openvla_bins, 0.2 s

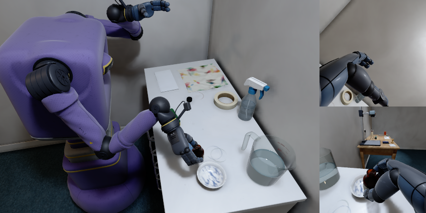R 126 159 674, 69 55 46, -8 69 -72, 34, tips 17 16 105, 26 65 106, 7 65 106. L -13 -370 772, 59 51 -63, -80 49 -36, 83, tips 17 11 104, 26 -92 107, 7 -92 107. Camera 692, -8 -72 -69

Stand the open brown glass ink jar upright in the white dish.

144 138 124 127 126 130 59 128 128 128 128 128 128 128 128 128 128 128 128 128 128 128 255 128 128 128 128 128 128 128 128 128
